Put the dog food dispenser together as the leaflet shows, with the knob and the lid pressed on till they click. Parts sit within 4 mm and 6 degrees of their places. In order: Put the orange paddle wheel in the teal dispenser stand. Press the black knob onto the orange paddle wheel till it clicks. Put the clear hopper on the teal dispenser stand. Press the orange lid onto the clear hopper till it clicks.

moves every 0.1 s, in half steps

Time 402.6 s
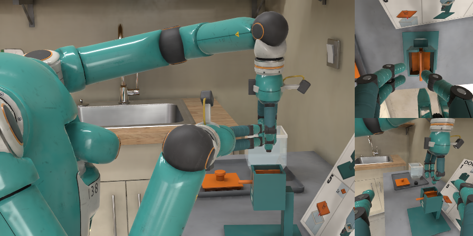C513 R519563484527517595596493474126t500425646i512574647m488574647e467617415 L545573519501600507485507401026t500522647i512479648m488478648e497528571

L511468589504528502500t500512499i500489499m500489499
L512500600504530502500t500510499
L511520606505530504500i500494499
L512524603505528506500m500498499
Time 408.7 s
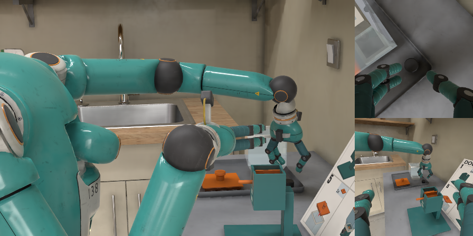C513 R519563484527517595596493474126t500425646i512574647m488574647e467617415 L573613590515595528576507435040t500529645i512472647m488472646e490550588

L504540515
L503538510
L500538507
L499534506
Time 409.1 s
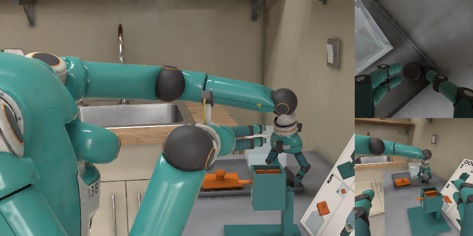C513 R519563484527517595596493474126t500425646i512574647m488574647e467617415 L574623592515595528575508434040t500529645i512472647m488472646e491555585

L500526503
L501518502
L500508500
hold
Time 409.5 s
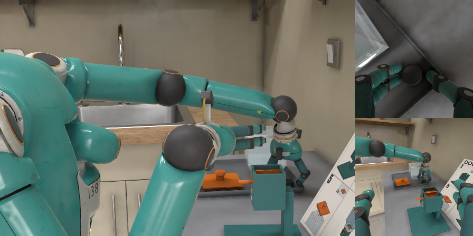C513 R519563484527517595596493474126t500425646i512574647m488574647e467617415 L574627593515595528575508435039t500529645i512472647m488472646e492557584

L498502501
Lt500496500i500504500m500504500
Lt500495500i500505500m500505500
Li500505500
